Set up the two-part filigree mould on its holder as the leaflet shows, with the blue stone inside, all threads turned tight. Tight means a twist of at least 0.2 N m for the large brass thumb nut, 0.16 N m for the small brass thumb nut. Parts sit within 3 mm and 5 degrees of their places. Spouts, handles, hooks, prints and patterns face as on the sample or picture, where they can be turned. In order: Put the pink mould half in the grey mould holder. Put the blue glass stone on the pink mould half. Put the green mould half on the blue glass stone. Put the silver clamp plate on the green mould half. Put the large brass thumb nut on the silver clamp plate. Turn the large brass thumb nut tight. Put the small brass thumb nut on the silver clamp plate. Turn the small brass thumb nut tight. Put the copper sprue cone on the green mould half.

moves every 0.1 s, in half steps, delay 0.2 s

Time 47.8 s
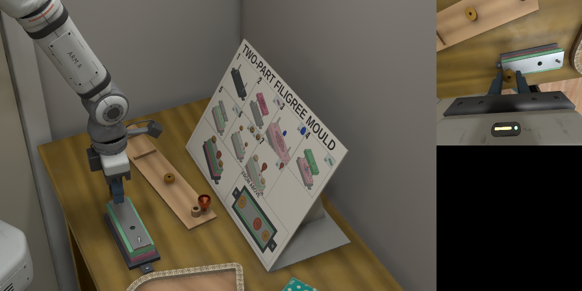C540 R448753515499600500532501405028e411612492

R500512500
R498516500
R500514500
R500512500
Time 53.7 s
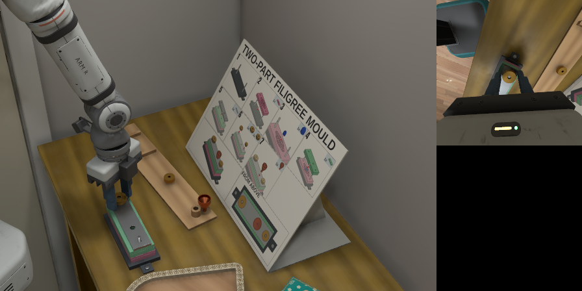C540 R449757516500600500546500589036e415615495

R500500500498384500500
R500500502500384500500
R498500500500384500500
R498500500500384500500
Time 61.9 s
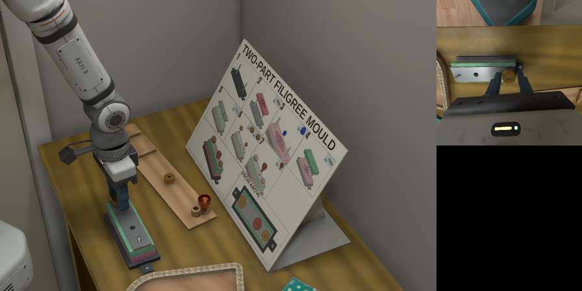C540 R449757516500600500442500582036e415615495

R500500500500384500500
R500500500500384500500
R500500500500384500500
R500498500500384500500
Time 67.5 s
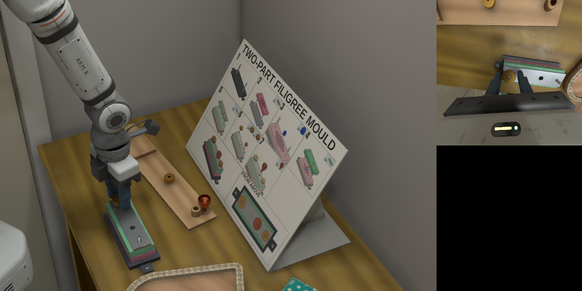C540 R449758516500600500562500422038e415615495

hold
R500498502500454500500
R500498502500408500500
R500500500500382500500
R500500500500382500500
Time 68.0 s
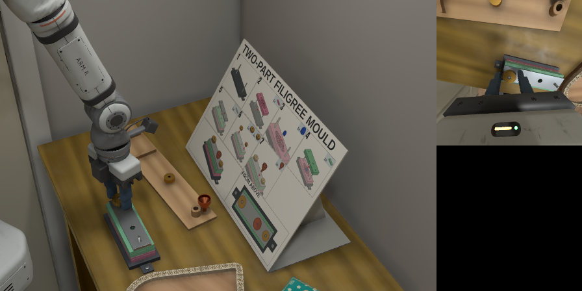C540 R449758516500600500576500435036e415615495

R500500500500382500500
R500500500500380500500
R500500498500380500500
R500500500500380500500
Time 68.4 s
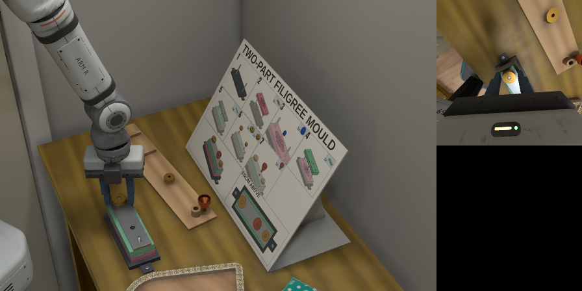C540 R449758516500600500599500511036e415615495

R500500500500382500500
R500500500500382500500
R500500500500380500500
R500498500500380500500
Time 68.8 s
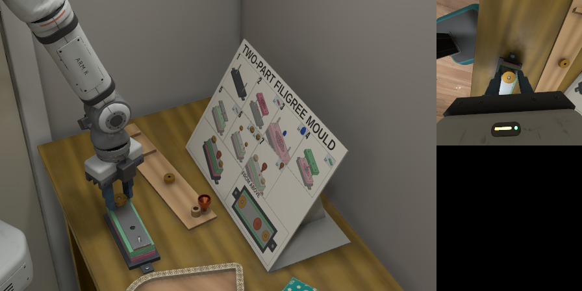C540 R449758516500600500560500580036e415615495

R500498500498380500500
R500500500498382500500
R500500500500382500500
R500500500500382500500
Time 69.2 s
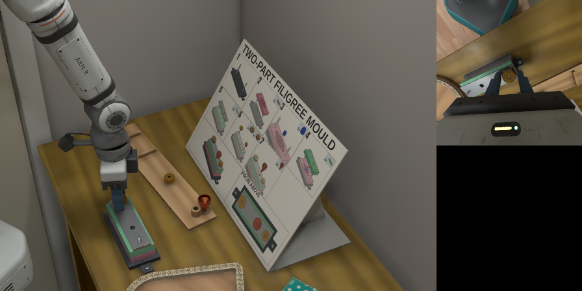C540 R449757516500600500481500598036e415615495

R500500500500380500500
R500500500500380500500
R500500500500380500500
R500500498500382500500
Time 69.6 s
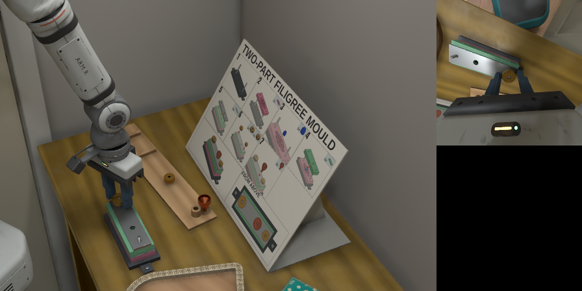C540 R449758516500600500415500553036e415615495

R500500500500382500500
R500500500500382500500
R500498500500380500500
R498500500500380500500
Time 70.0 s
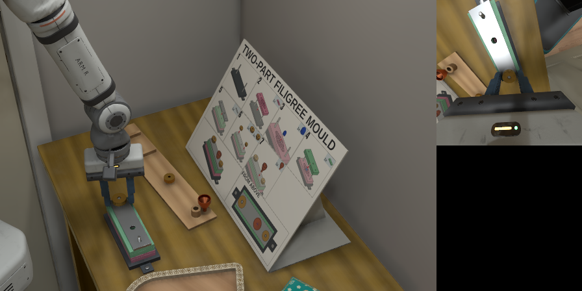C540 R449758516500600500403500475036e415615495

R500500500500380500500
R500500500500382498500
R500498500500382498500
R500500500500388500500
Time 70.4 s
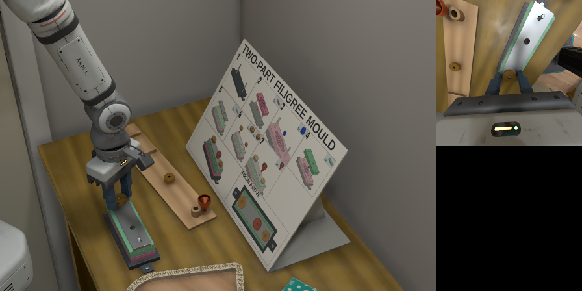C540 R449758516500600500453500412036e415615495

R500500500500426500500
R500500500500468500500
hold
R500500500500500500464
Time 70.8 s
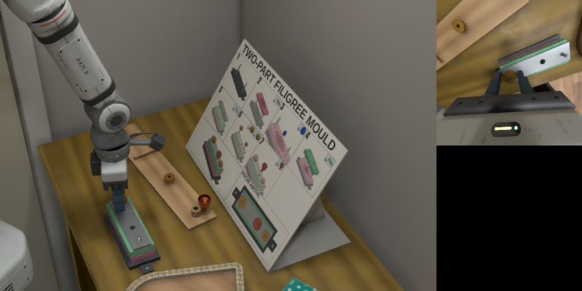C540 R449758516500600500514500401036e415615495

hold
hold
hold
hold
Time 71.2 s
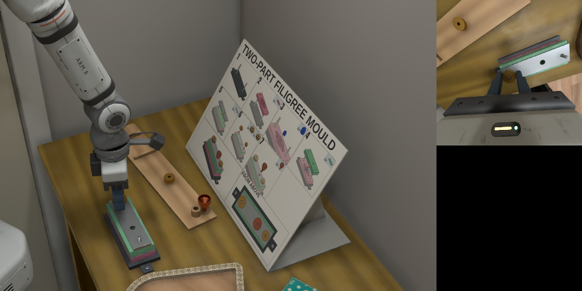C540 R449758516500600500515500401029e415615495

hold
R500500502500546500500
R500500502500590500500
R500500502500616500500
R500500502500616500500
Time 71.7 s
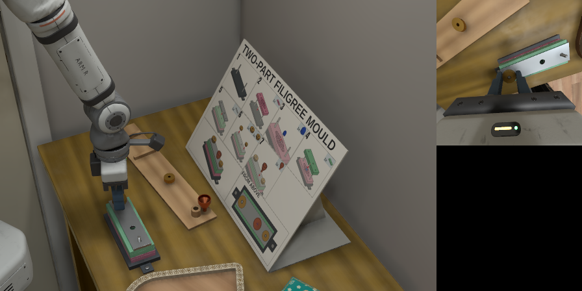C540 R449758516500600500506500400028e415615495

R500500502500618500500
R500500502500618500500
R500500500500618500500
R500500500502618500500
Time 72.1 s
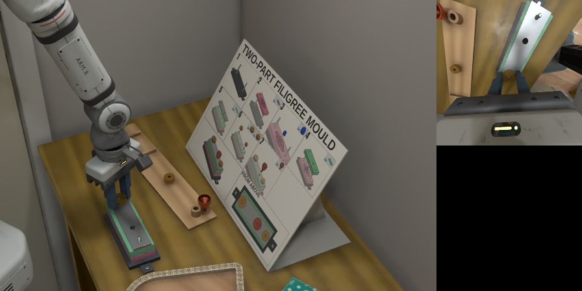C540 R449758516500600500433500426028e415615495

R500500500502618500500
R500500500500616500500
R500500500500616500500
R500500500500616500500
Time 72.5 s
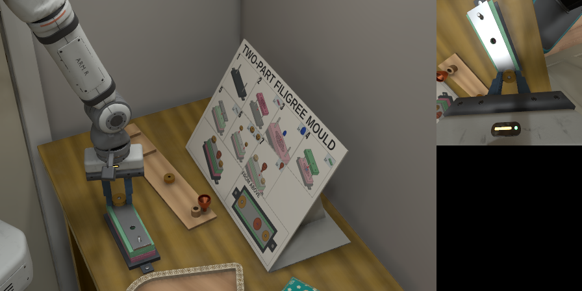C540 R449758516500600500400500497028e415615495

R500500500500616500500
R500500500500616500500
R498500500500616500500
R498500500500618500500
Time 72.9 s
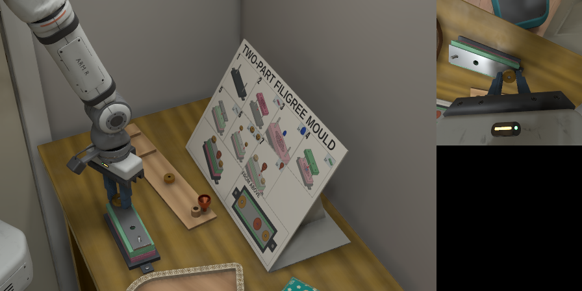C540 R449758516500600500428500570028e416615495

R498500500500618500500
R498500500500616500500
R498500500500616500500
R498500502500616500500
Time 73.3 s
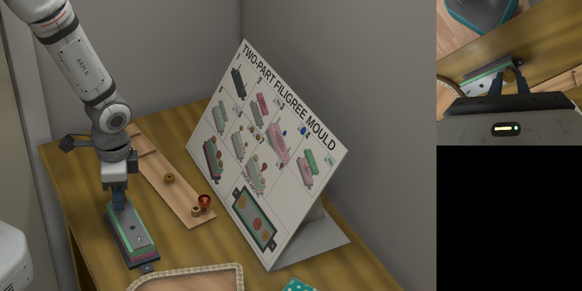C540 R449758516500600500501500600028e416615495

R498500502500616500500
R498500502500616500500
R498500502500616500500
R498500502500618500500
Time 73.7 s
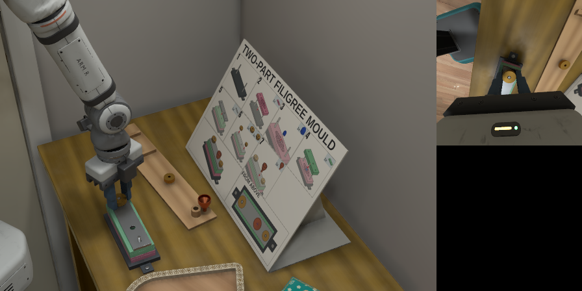C540 R449758516500600500572500569028e416615495

R498500502500618500500
R500500500500612500500
R500500500500574500500
R500500498500534500500
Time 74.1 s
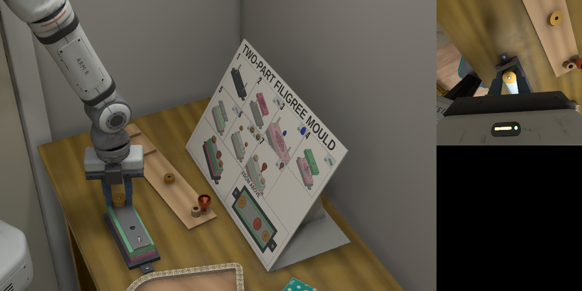C540 R449758516500600500600500497028e416615495

hold
hold
R498500500500504500500
hold
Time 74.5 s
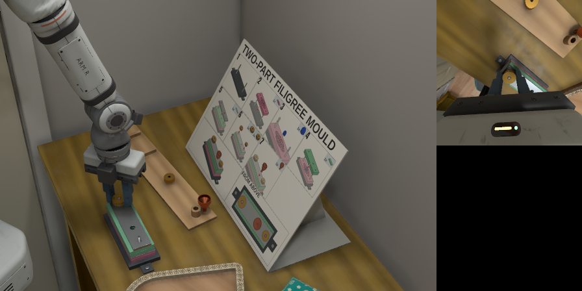C540 R449758516500600500594500466028e416615495

hold
R498500500500504500510
R498500500500504500508
hold
R500500500500502500500
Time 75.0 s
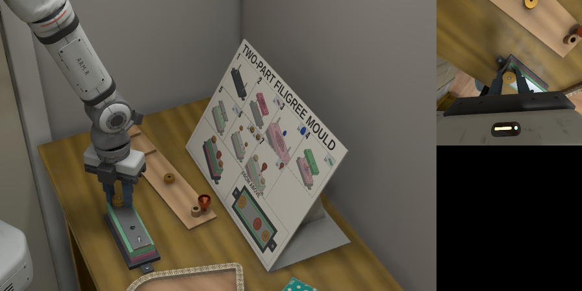C540 R449758516500600500594500466028e416615495

hold
hold
hold
R500482500500500500497
R503464503500494500500
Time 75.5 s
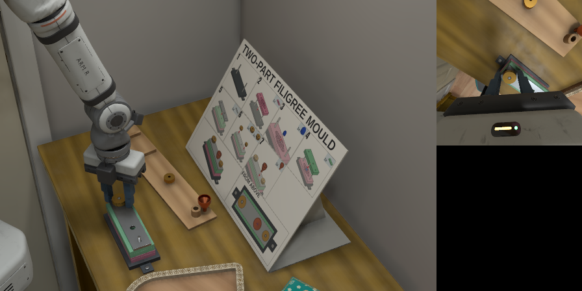C540 R449758516500600500594500465036e416615495

R521448522500470500500
R541450546500442500500
R563466570500414500500
R572488582500396500500
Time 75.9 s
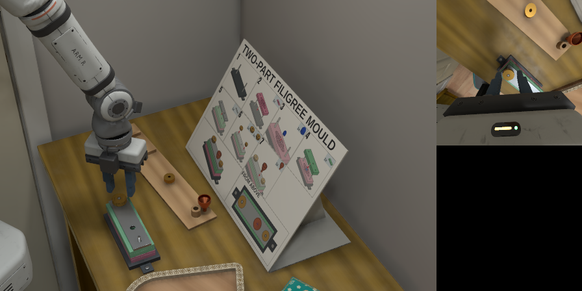C540 R451751518500600500597500477033e411613493

R576506585500388500500
R574520582500388500500
R558546565500396500500
R539568545500408500500
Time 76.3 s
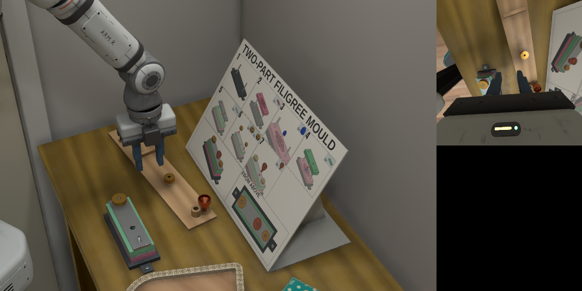C540 R465749535500600500589500546033e416617499

R519568522500440500500
R508550508502472500500
R500524500502492500500
R500508498
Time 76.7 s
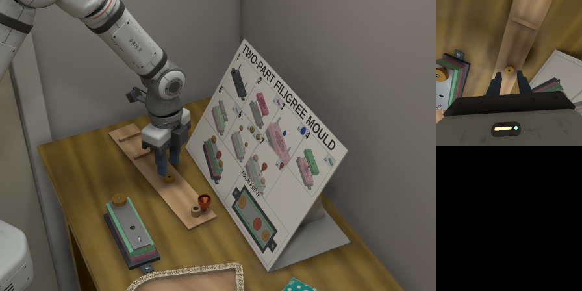C540 R472760543499600499553501585033e427627509

hold
hold
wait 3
R500512500
R500524498
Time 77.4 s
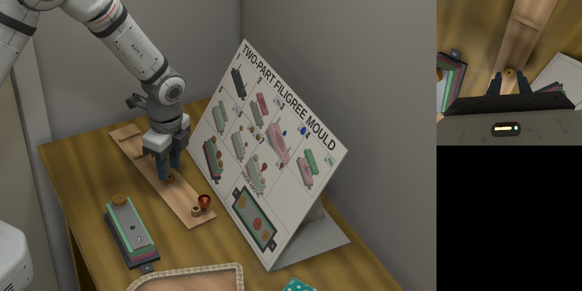C540 R472762543500600500552500586033e429628510

R500530498500502498500
R500524500
R498514500
hold
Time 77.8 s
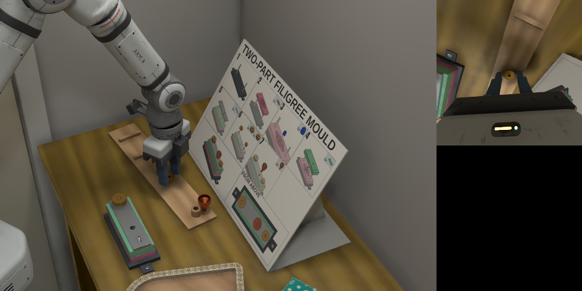C540 R472767543500600500552500585033e431630512

hold
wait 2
R500500500500500500467
hold
hold
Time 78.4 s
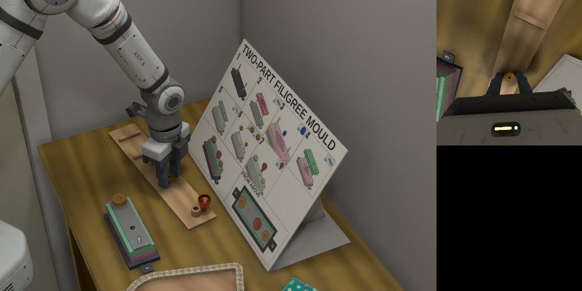C540 R472768543501600500552500585033e432631512

hold
hold
hold
hold
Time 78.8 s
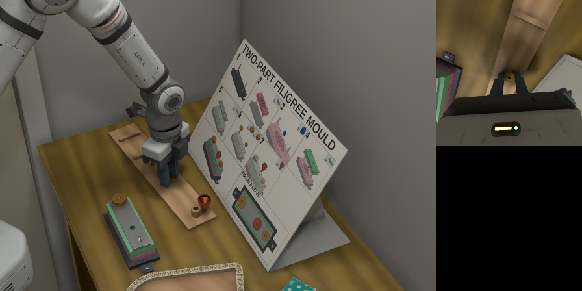C540 R472768543501600500552500585023e432631512

hold
R500480500500498500500
R500460498500490500500
R499436494500460500500
R497428486500426500500
R494434475498400500500
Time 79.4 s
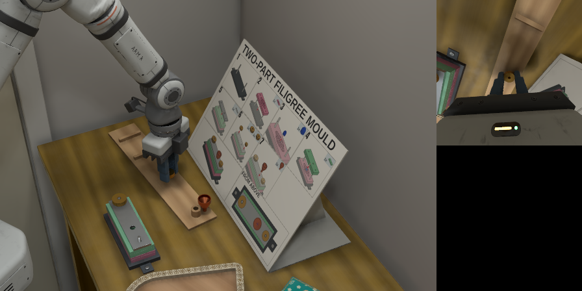C540 R472763543501600500548500588023e430629511

R490448463498388500500
R487468452498382500500
R486480446498380500500
R485492440498380500500
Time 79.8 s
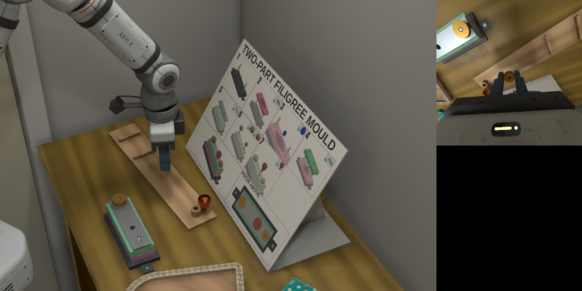C540 R471751537501600500481500598023e423621504

R483496440498380500500
R482500438498380500500
R485500440500380500500
R485500440500380500500
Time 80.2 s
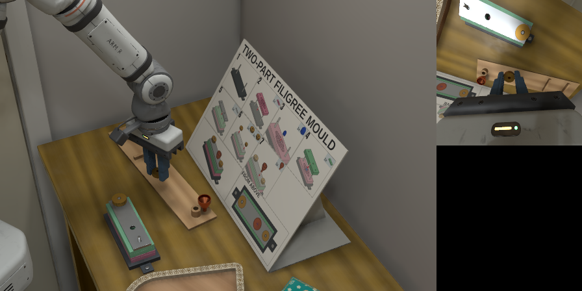C540 R467749525501600500415500553023e419617497

R483498440498380500500
R482498438498380500500
R484498438498380500500
R484500438500380500500
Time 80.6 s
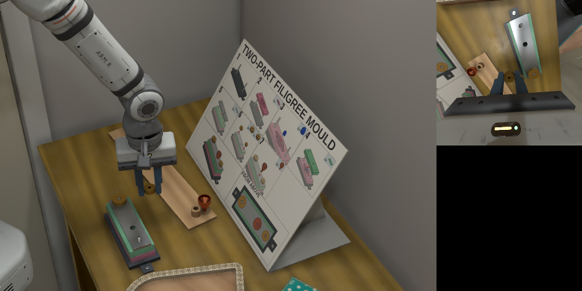C540 R464749513500600500404500473023e417615491

R483500440500380500500
R482502436498382500500
R483504434498392500500
R485508442500424500500
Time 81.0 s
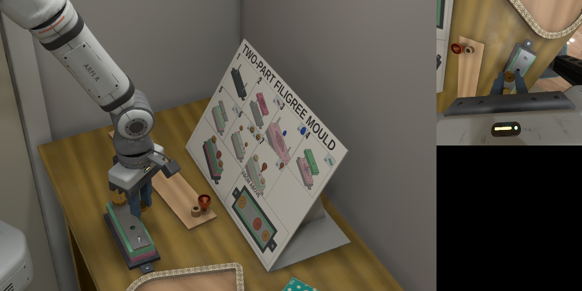C540 R461749501500600501454501411023e415613485

R488512457500458500500
R493512477
R498510492
R500506500
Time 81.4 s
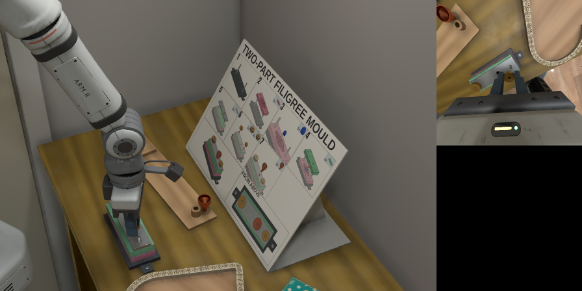C540 R459751490500600500499500400023e414612480

hold
hold
hold
hold
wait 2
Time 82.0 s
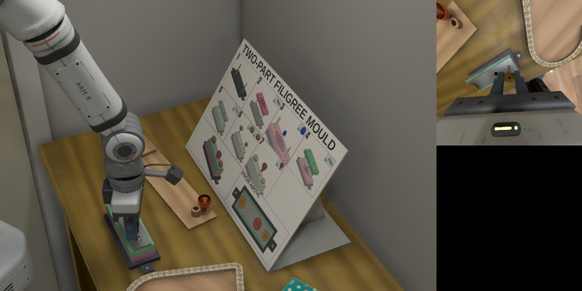C540 R458752490500600500499500400023e415612480

R506500499
R514502497
R514506499
R510506500
R506506501
R502508500
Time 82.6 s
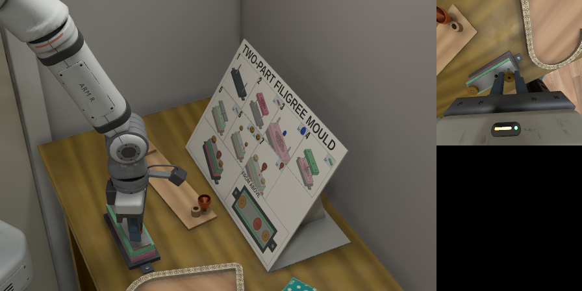C540 R460753490499600500499500400023e417613480

R500512500
R500516500
R500516500
R500514500
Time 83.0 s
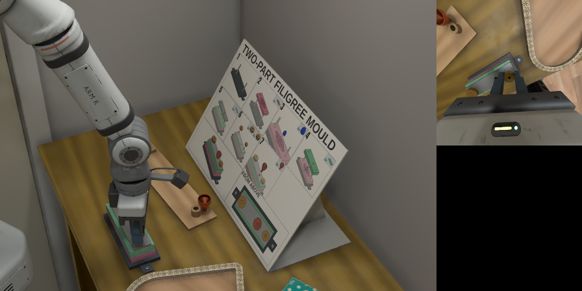C540 R461755490500600500499500400023e419614480

R500508500
hold
hold
R498504500500542500500
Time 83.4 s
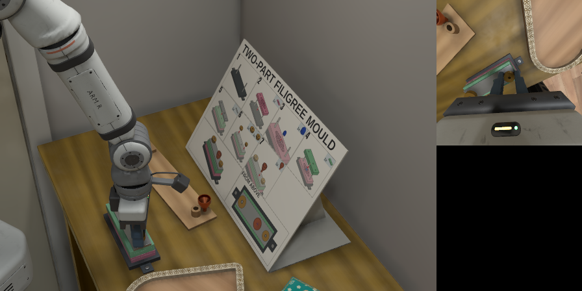C540 R461757490500600500499500400023e421615481

R498504500500586500500
R498504498500612500500
R498504498500616500500
R498504498500616500500
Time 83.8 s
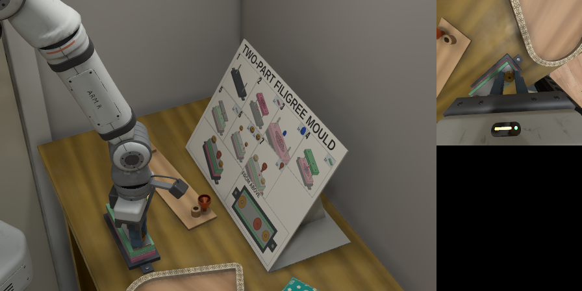C540 R461757490500600500472500404023e421615481

R498504498500616500500
R498504500500616498500
R498502500500616498500
R498502500500616500500
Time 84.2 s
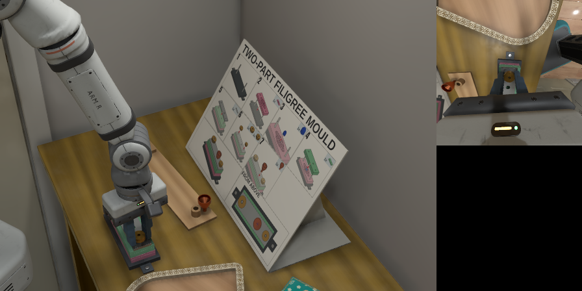C540 R461757490500600500412500452023e421615481

R498502500502616500500
R498502500502616500500
R496502501500616500500
R496502501500616500500
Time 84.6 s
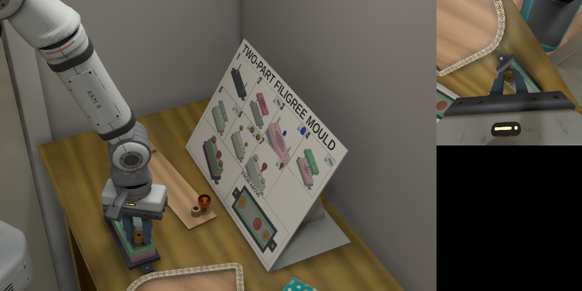C540 R461757490500600500404500528023e421615481

R496502501500616500500
R498502500500616500500
R498502500500616500500
R498502500500616500500
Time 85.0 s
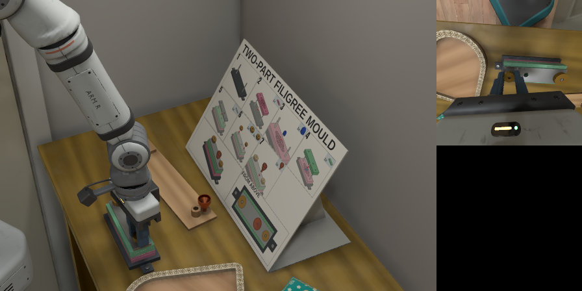C540 R461757490501600500453500588022e421615481

R498502502500616500500
R498502502500616500500
R498500502502616500500
R498500502502616500500
